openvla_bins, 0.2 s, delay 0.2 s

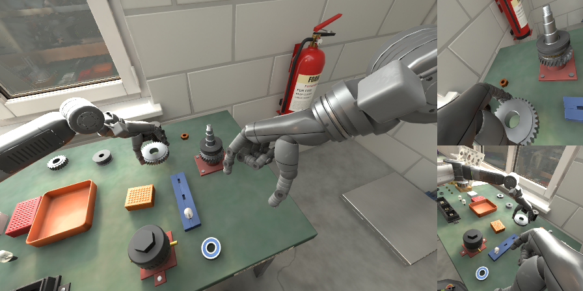R 50 59 285, -25 87 43, -74 -46 50, 50, tips 15 2 124, 15 91 125, 6 43 74, -10 40 66, -21 39 60. L -214 19 586, 15 75 64, -54 61 -59, 85, tips 14 3 124, 24 -98 127, 6 -96 125, -10 -42 56, -22 -42 51. Base. Head 10 32. Camera 478, -4 -71 -71

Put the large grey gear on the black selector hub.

128 128 128 128 128 128 134 128 128 128 128 128 128 128 128 128 128 128 128 128 128 128 150 108 107 128 128 128 186 129 128 129 128 128 128 128 128 128 128 128 128 128 128 128 128 128 128 128 128
